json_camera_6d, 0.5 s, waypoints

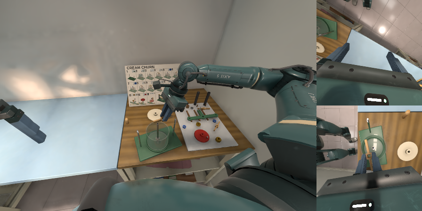R 26 49 463, -35 79 50, -38 -61 70, 16. L -323 87 219, 0 75 66, -91 27 -31, 110. Base. Camera 1410, 0 -75 -66
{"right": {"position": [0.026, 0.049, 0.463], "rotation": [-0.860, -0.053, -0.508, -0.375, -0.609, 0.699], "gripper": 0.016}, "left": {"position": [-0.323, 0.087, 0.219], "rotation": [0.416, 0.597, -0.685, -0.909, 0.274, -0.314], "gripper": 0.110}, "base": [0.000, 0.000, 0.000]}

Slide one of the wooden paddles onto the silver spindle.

{"right": {"position": [0.026, 0.058, 0.471], "rotation": [-0.863, -0.058, -0.503, -0.367, -0.613, 0.700], "gripper": 0.000}, "left": {"position": [-0.322, 0.087, 0.218], "rotation": [0.417, 0.597, -0.685, -0.909, 0.274, -0.314], "gripper": 0.110}, "base": [0.000, 0.000, 0.000]}
